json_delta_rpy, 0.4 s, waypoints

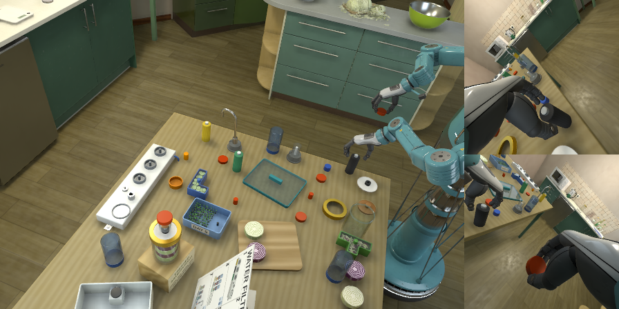R 414 -98 195, 0 0 -100, 99 17 0, 35, tips 15 18 125, 21 69 125, 4 68 125. L 472 147 103, 0 0 -100, -100 -3 0, 57, tips 15 -10 125, 21 -82 126, 4 -82 125. Base. Camera 678 1426 1146, 18 -70 -69, -94 -34 9

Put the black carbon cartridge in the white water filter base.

{"right": {"position": {"x": -0.1, "y": 0.1, "z": 0.1}, "grip": 0.21, "thumb": {"thumb_x": 1.8, "thumb_y": 20.6, "thumb_z": -4.5}, "index": {"index_x": -0.8, "index_y": -13.3, "index_z": -3.5}, "middle": {"middle_x": -0.1, "middle_y": -6.1, "middle_z": -2.0}}, "left": {"position": {"x": -0.8, "y": 0.5, "z": -14.8}, "grip": 0.45, "thumb": {"thumb_x": 0.1, "thumb_y": -6.5, "thumb_z": 0.0}, "index": {"index_x": 0.0, "index_y": 8.2, "index_z": 0.0}, "middle": {"middle_x": 0.0, "middle_y": 8.3, "middle_z": 0.0}}}
